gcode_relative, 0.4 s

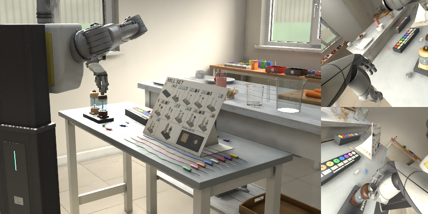R 477 -1 171, 0 -1 -100, -54 -84 0, 21, tips 16 33 134, 26 70 136, 7 69 135, -11 46 60. L 702 235 221, -3 -1 -100, -53 84 0, 61, tips 12 -12 134, 25 -89 135, 7 -89 135, -11 -44 71. Base. Camera -1281 -1116 529, 89 39 -22, 40 -92 0

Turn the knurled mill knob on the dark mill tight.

T1 G91 G1 X0.1 Y0.3 Z-0.2 A0.3 B-0.3 C-43.6 S6.1
T1 M100 (thumb) -0.1 -4.3 1.2
T1 M100 (index) 0.4 2.0 0.3
T1 M100 (middle) 0.1 2.2 0.4
